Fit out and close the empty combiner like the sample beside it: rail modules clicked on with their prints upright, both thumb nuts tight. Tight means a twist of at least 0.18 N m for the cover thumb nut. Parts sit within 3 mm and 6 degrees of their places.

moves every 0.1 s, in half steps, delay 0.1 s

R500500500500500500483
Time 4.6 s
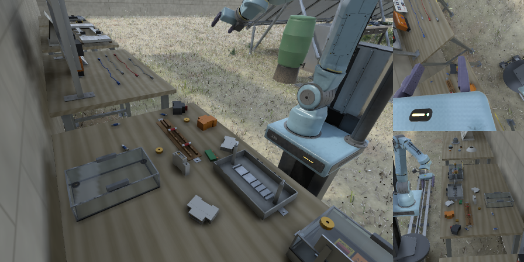C534 R535537506464564568593530521072e630487449

R498506488496500501500
R494514471492500503500
R491524448485502504500
R487536425479504503500
R483546407475504504500
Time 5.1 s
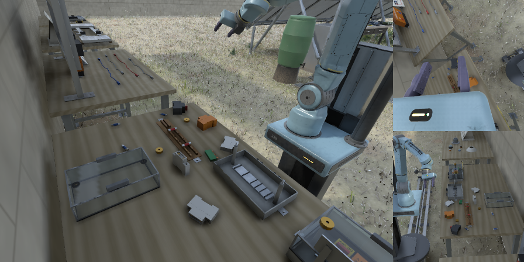C534 R533543492464571560593535515055e630487449

R481552396473506504500
R482554388473506504500
R480554388473506502500
R481554384474508500500
R479554384472508500500
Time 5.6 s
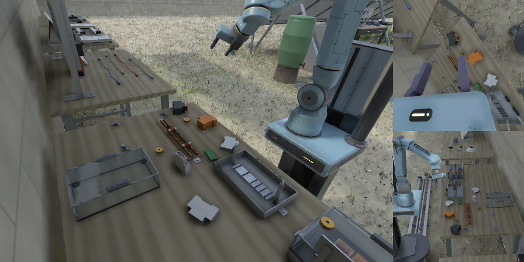C534 R528556465465582545592538502055e621487458

R480554388474508500500
R480554386474508500500e407520553
R480552386474508500500e401526540
R480552388474510498500
R480552386474510498500
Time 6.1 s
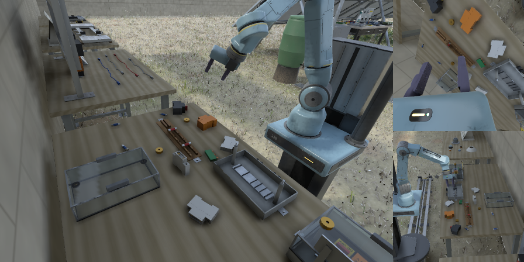C534 R523572431470592526592535483055e597492469

R481556384474510498500
R482552386474510498500
R480552386474510496500
R480552386474510496500e414554469
R481552384474510496500
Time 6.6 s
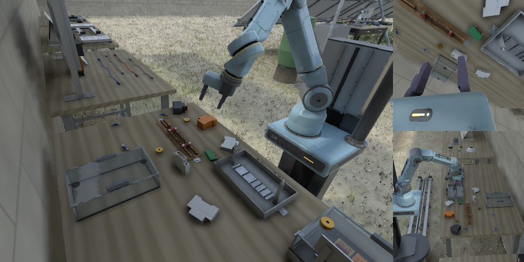C534 R518585403474596509591528468055e572505463

R480550386474510496500
R482550386475510494500
R480552386475510494500
R481552384477510495500e442568443
R480550386479510493500
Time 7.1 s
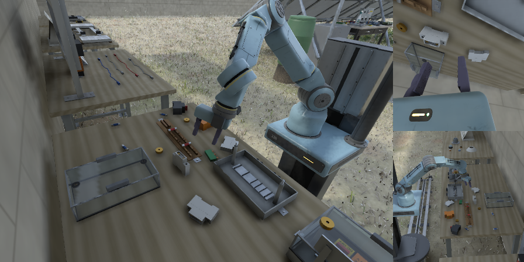C534 R514601369480597488588513454055e555521448

R478550386479510493500
R478550390483512493500
R479548392489512492500
R481542406497510492500
R485536421501508492500
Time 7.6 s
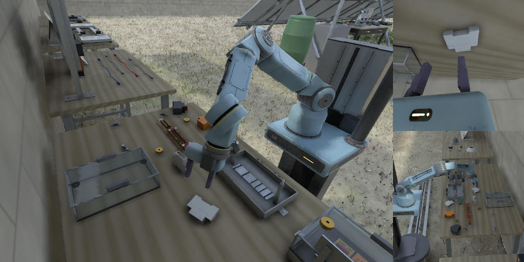C534 R509613342485597481584502445055e547541426

R486528441503508494500
R490520458503506496500
R494512475
R497504490
hold
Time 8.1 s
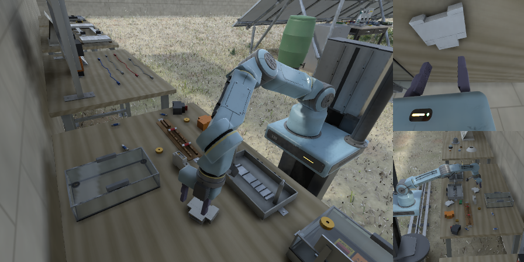C534 R508618332488598483582500442055e548551414

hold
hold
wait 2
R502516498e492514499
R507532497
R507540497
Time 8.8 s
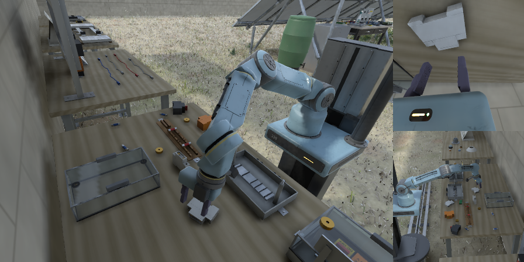C534 R508622332488598483581500442055e547553414

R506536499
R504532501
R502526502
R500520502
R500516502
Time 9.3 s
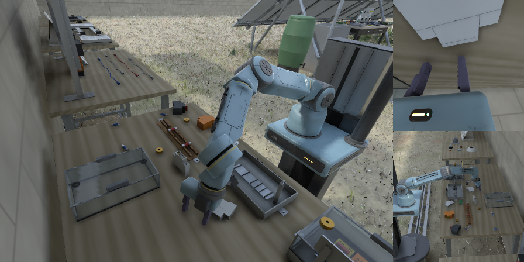C534 R509629332488598483582500442055e546556414

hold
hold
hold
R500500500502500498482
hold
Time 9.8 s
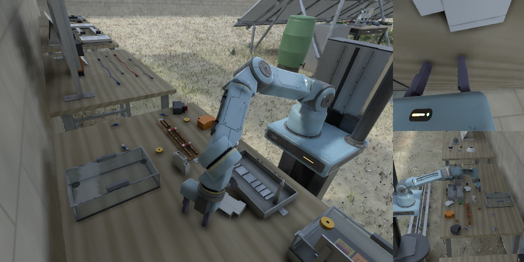C534 R509630332488598483581500442054e546556413

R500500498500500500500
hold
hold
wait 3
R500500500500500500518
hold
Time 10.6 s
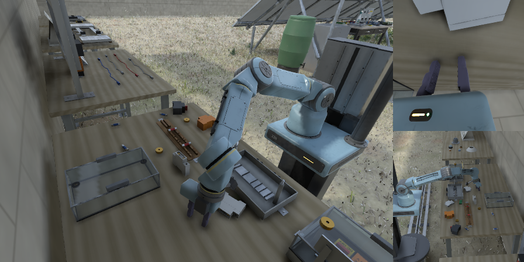C534 R509630332488598483582500442045e546556413

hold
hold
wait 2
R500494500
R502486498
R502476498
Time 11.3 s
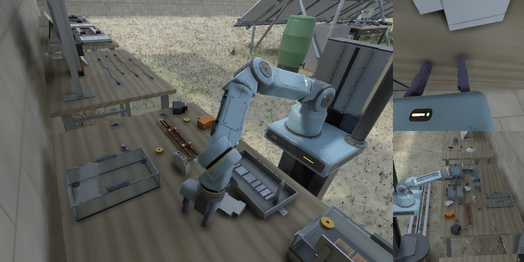C534 R509629332488598483581500442055e546556413

R500468500
R500466502505500497500
R499466504509500493500
R497476504516500490500
R497486506520500487500
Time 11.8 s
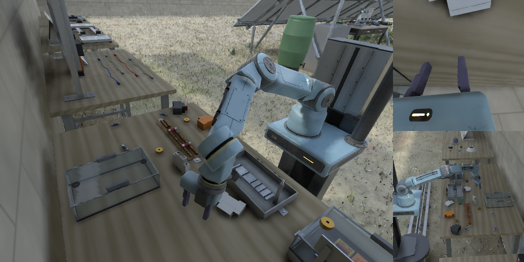C534 R509621333491599488581500442055e549553410

R499494504518500486500
R500496502514500490500
R500498502507500495500
hold
hold
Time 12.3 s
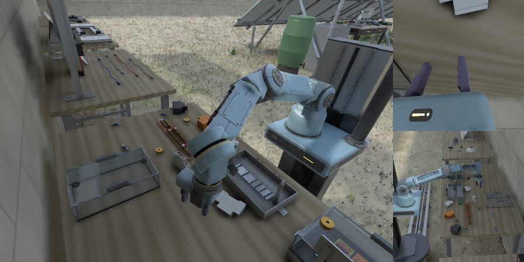C534 R509619333500600499582500442055e552558403

hold
hold
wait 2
R500482500
R500460500
R500438500
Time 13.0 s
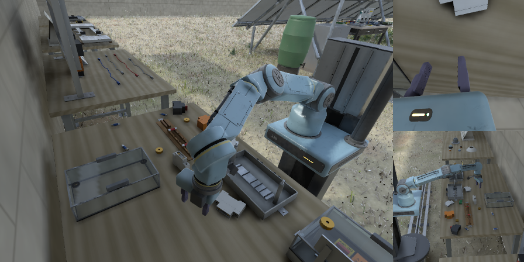C534 R509615333500600499582500442055e553556403

R500432500502500500500
R500438500
R500456500
R498480502
R500494500
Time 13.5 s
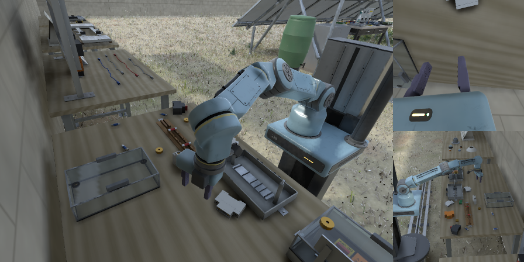C534 R509602333500600500582500442055e556552400

hold
hold
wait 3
R512514502498500502500e486486524
R528528504495502503500
R545540511
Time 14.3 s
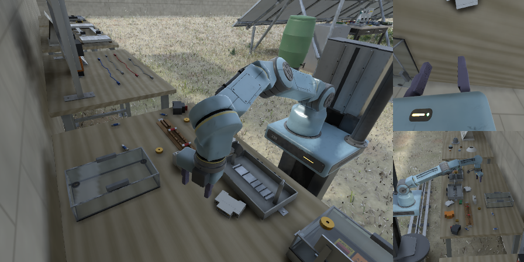C534 R512605334498600499581500442055e554549405

R559550513498504500500
R559552513
R553548512500504498500
R541538508502504498500
R527524506503502496500
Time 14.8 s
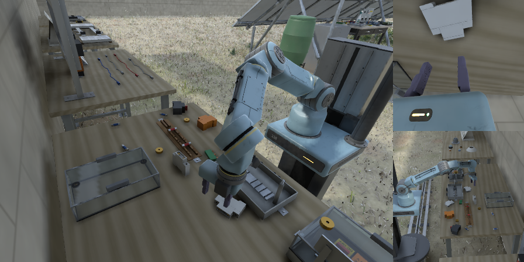C534 R525617337499600499579500439055e552544412

R516512504503500496500
hold
hold
R500500500
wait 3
R502514500
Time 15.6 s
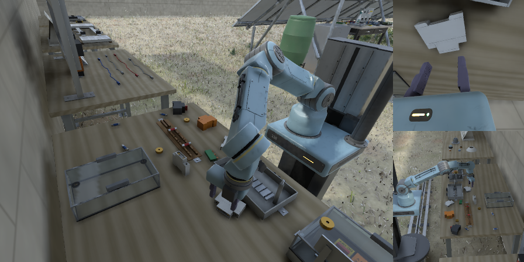C534 R528619337500600500579500439055e552544412

R506528499500502500500
R506536499e490520499
R506534501
R504530503
R502524502
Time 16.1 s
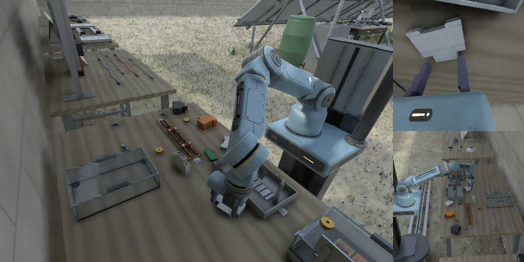C534 R529627338500600500579500438055e550548412

R500518502
R500514502
hold
hold
R500500500500500500482
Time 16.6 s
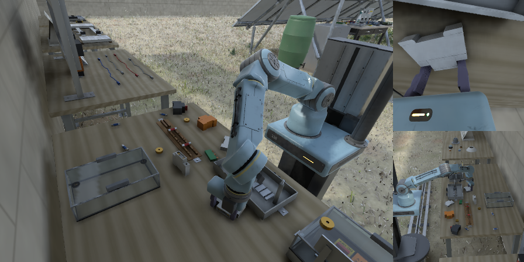C534 R529630338500600500579500438055e549550412

hold
hold
hold
hold
hold
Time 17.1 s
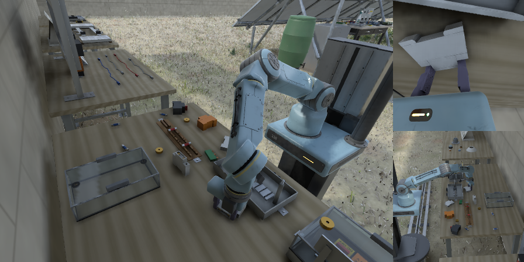C534 R529630338500600500579500438044e549550412

R500500500500500500490
hold
hold
hold
hold
R500490500
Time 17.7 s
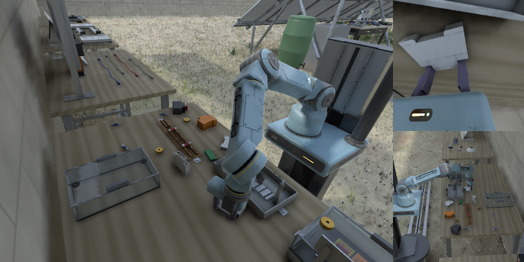C534 R529630338500600500579500438044e549550412

R500478500
R500460502500496500500
R497448506500486500500
R495446518500462502500
R496458528500440502500e495476534
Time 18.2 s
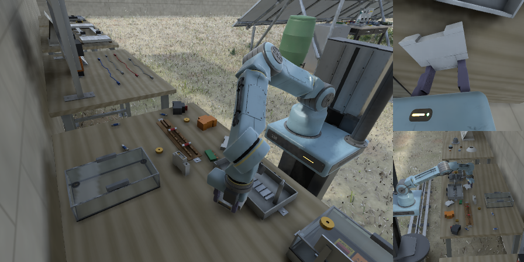C534 R528620340500600500586500450044e551543415

R493478533502430500500e489488537
R493496533502424500500e487496534
R493512531500426500500
R495524532500434500500
R494534525500446500500
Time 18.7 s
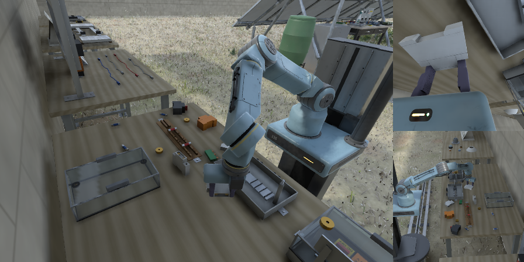C534 R527620348500600500599500513044e547542424

R497536518500456500500
R498534512500472500500
R499528506500486502500
R499516504500494502500
R500506500500498500500
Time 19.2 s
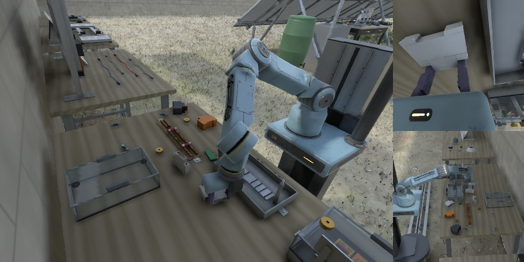C534 R526628352499600500593501537044e545546426

hold
hold
R500500500
R500504500
R500508500
R500510500
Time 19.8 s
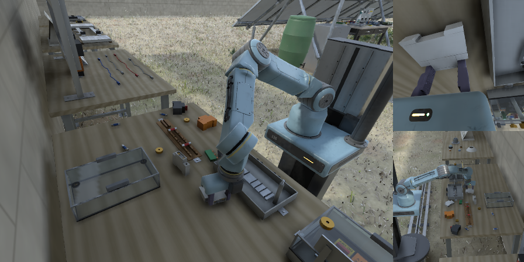C534 R526628351500600500593500537044e545546425

R500510500
R500508500
R500508500
R500508500
R500500500
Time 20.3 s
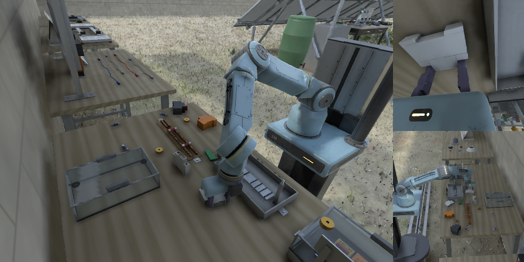C534 R526630351500600500593500537044e544547425

hold
hold
hold
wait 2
R500500500500500500511
hold
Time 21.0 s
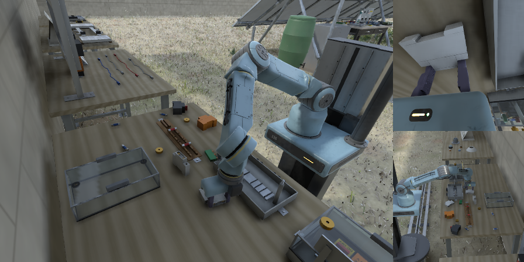C534 R526630351500600500593500537046e544547425

hold
hold
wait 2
R502494502
R504486503
R504480503
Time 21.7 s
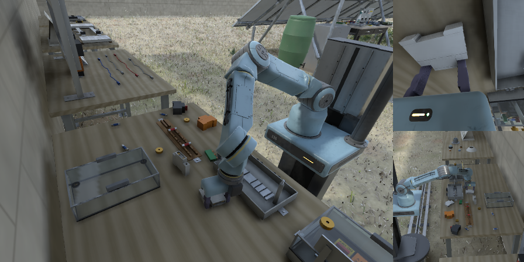C534 R526630352500600500593500537055e545546425

R502480500
R500474500508500503500
R500468500519500509500
R498474500538500516500
R496484501552498520500
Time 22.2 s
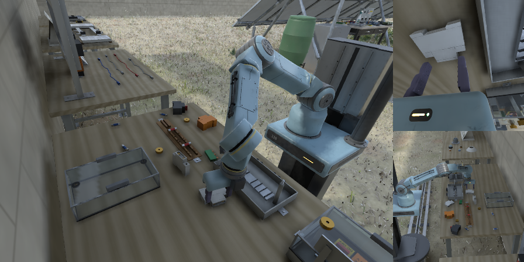C534 R527622352495599509593501537055e551541418

R496488501558500521500
R495488503556500520500e555526401
R496488501550500519500e549532416
R498490500540500516500
R500492500531500511500
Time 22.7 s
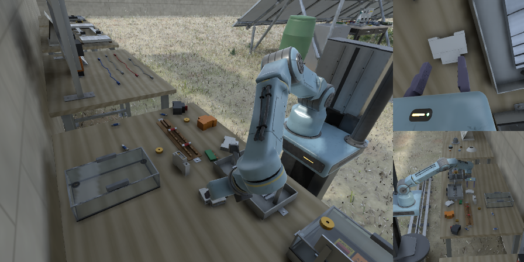C534 R526618352478580556593500537055e565547395

R500494500521500507500
R500498502512500504500
R500500502
hold
hold
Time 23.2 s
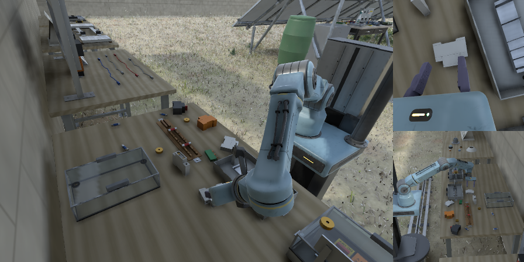C534 R526618352475573563593500537055e568550390

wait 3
R502514498
R505528497500498502500
R507536495
R505534497
R502530498
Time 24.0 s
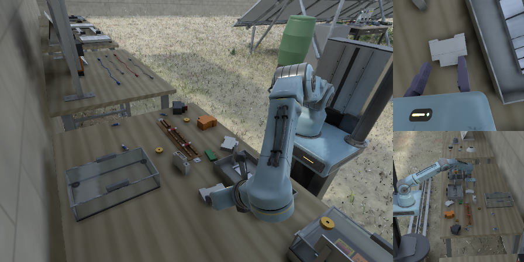C534 R527623351474573563593500538055e567553389

R500524500
R500518500
R498514502
R498508502
hold
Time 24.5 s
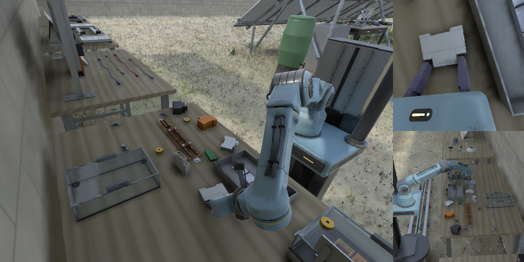C534 R527629352474573563593500537055e567556388

hold
R500500500500500500482
hold
hold
hold
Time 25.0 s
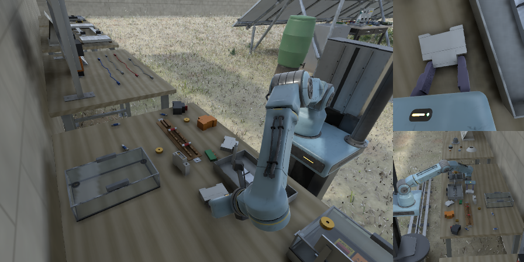C534 R527629352474573563593500537045e567556388

hold
hold
R500500500500500500490
hold
hold
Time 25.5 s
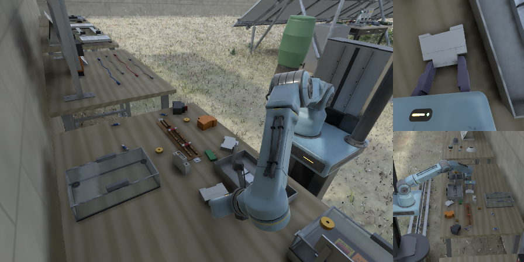C534 R527629352474573563593500537044e566556388

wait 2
R500490500
R500478500498500500500
R500464500491500495500
R499460504481498489500
R495460507464498481500e460444577
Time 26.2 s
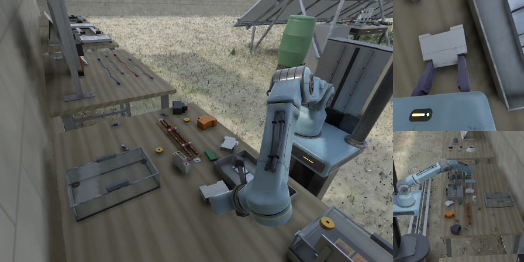C534 R527624352476577560593499538044e565549392

R497464510450496470500e442444607
R497472510442496467500e436456622
R497478508438496467500
R497486508438496467500
R497490510434496466500
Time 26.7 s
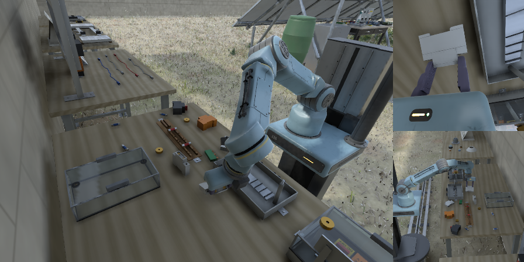C534 R525616354499599516590494544044e549540423

R497494510436494468500
R495494509436494468500e441556631
R495492507438496471500e446576623
R495492509439498473500
R495492509447498476500
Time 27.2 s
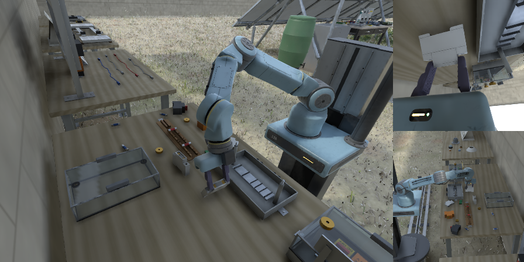C534 R524614356527588461586496551044e535554455

R495494507458498482500
R495502505468498487500
R497508506479498491500
hold
R500502500498500500500
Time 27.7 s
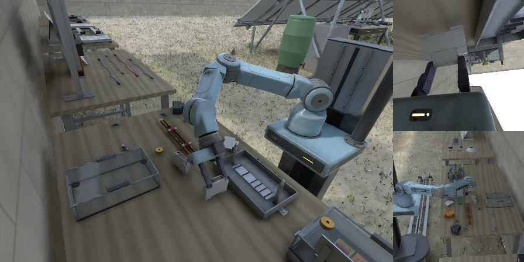C534 R523615358539568438585500553044e531568467

hold
hold
hold
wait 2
R500502500500500498500
R498506500503500496500
